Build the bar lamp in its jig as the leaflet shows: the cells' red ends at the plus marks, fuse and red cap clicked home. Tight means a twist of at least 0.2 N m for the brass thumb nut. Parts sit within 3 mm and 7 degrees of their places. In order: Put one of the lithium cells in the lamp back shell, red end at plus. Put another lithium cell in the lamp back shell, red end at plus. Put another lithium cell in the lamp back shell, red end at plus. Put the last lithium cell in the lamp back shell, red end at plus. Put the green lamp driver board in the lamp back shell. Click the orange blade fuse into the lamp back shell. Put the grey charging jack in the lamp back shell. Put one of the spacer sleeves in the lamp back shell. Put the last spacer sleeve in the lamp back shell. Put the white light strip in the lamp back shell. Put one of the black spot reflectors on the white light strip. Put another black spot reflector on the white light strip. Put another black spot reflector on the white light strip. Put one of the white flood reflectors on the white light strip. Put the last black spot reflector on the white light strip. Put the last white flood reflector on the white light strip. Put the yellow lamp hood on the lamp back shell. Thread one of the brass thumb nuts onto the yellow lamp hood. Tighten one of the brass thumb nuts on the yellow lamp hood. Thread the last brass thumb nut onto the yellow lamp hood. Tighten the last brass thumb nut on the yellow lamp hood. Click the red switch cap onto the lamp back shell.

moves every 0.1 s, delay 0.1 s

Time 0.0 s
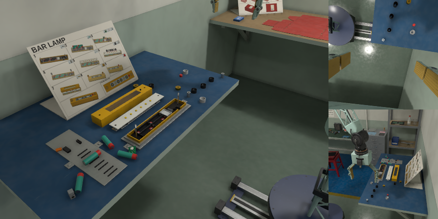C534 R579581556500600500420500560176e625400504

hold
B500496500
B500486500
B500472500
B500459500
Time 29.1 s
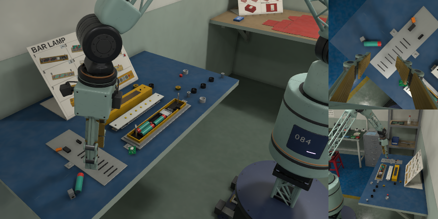C534 R448632389482598499499501600078e544466422

R482516478500491506500
R491514489499495504500
R497509496
hold
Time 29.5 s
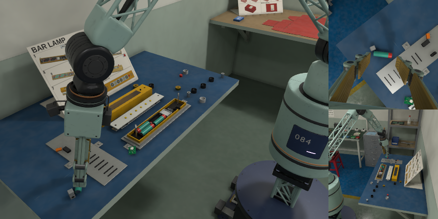C534 R442637381478598498487499599078e539473415

hold
hold
R499509500500500501500
R499518499
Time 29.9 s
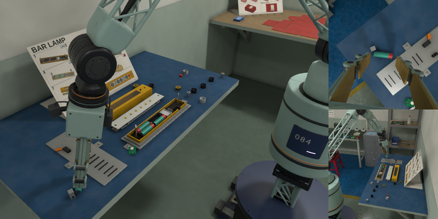C534 R441638381477597497487500599078e539473415

R500520499
R500514500
R500508500
hold
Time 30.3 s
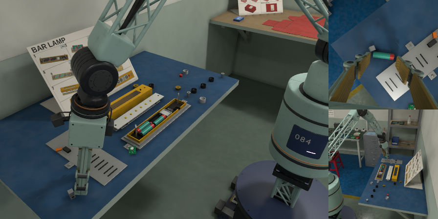C534 R441645381476597497487500599078e536477414

hold
hold
R500500500500500500478
hold
hold
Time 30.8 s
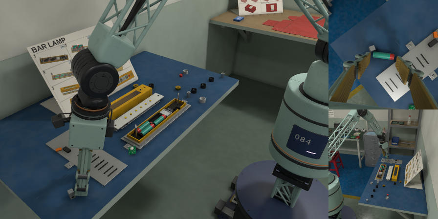C534 R441646381476597497487500599078e536477414

hold
hold
hold
R500499500500499500500
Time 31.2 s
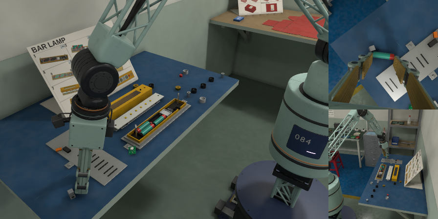C534 R441646381476597497487500599064e536477414

R501496501501494500490
R502492503503488499500
R505489508505479498500
R508488514507471497500
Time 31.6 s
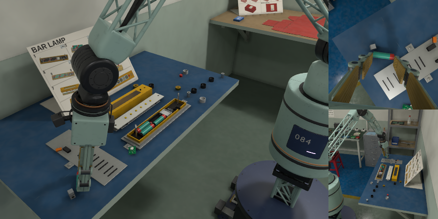C534 R442644381477597497478498597064e537476414

R513486522507468497500
R518485529507468497500
R523483536506469497500
R526482542506470496500
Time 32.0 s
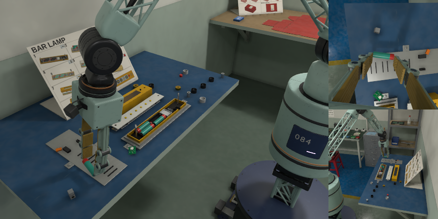C534 R449637392481598497431489571064e540470421

R529481547506471496500
R530481549506472496500
R529483546506473496500
R527485543506472495500
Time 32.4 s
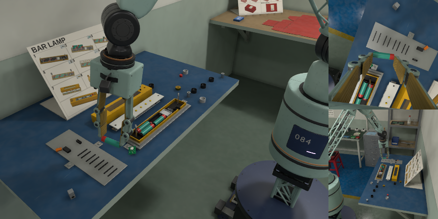C534 R461629412485599497407487533064e549458433

R526486543506471495500
R527486544505470495500
R527489542504469496500
R525492540504468496500
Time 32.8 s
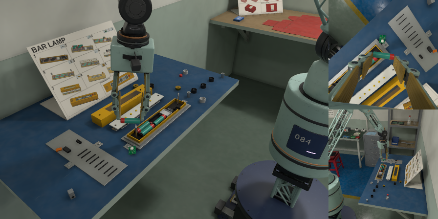C534 R473623431490600498401490487064e557450444

R522496537505467495500
R520501534504466495500
R517506529503466495500
R516510525503468496500
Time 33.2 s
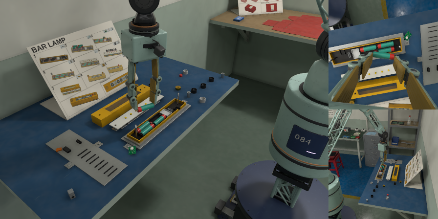C534 R483622447496600498421496439064e561446453

R514520521502479497500
R511527518502491498500
R506527511
R503521504
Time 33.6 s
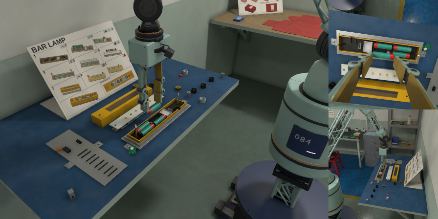C534 R489631456501600499440500420064e557449458

R500510501
R500503500
hold
hold
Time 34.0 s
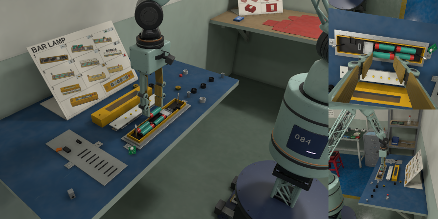C534 R489635456500600500440501420064e553452458

R500505499
R500511499499500501500
R500513499
R501511500
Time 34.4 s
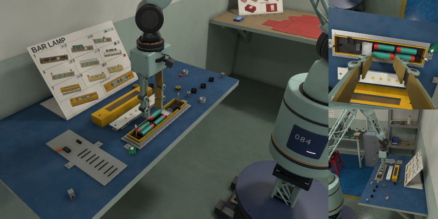C534 R489638456500600500440500420064e552453458

R500507500
hold
hold
hold
hold
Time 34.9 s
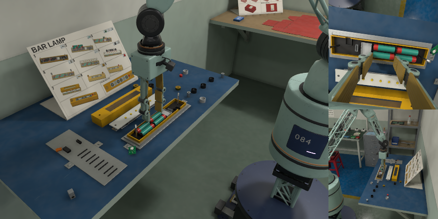C534 R489641456499600500440499420064e550455458

R500500500500500500510
hold
hold
hold
hold
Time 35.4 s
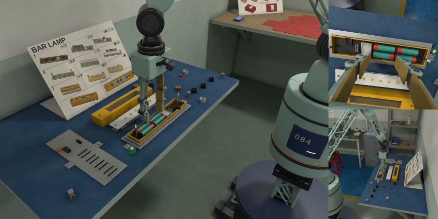C534 R489641456499600500440499420074e550455458

hold
R500494500500503499500
R499483499500507498500
R496473490500514497500
R491468475501523496500
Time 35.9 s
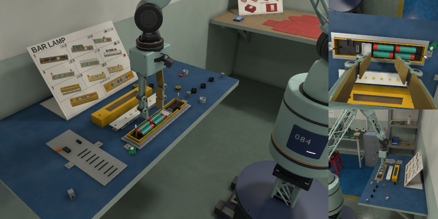C534 R489636455501600499433500425074e552453458

R484473460501528495500
R480486449501527494500
R477499443501523495500
R477507441501520496500
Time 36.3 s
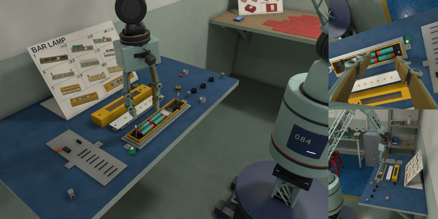C534 R481626437508600500410507457074e553452449

R480511446501519496500
R483517454500520496500
R487519467500516498500
R492518482499508500500
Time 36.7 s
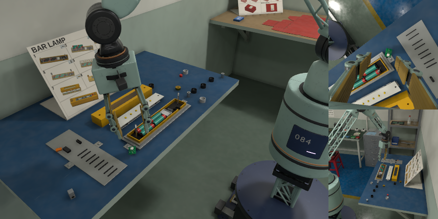C534 R473632416515599501402515486074e543463436

R497513491498503501500
hold
R500502499
R500501500
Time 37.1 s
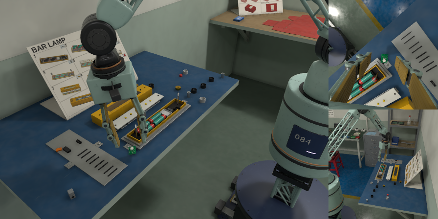C534 R472636412515599500402514491074e539467432

hold
R500500500500500500465
R500500500
hold
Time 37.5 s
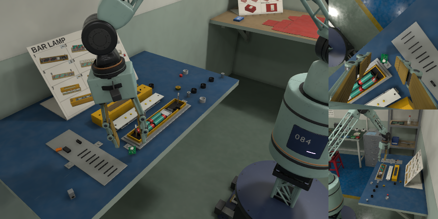C534 R472636412514599499401514490074e539467433

hold
hold
hold
R500504500499500500500
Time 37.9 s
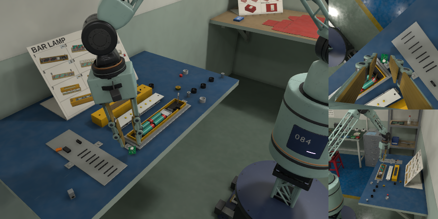C534 R472636412514599499401514490039e539467433

R500513500
R500519500499500500500
R500521500499500500500
R500517500499500500500
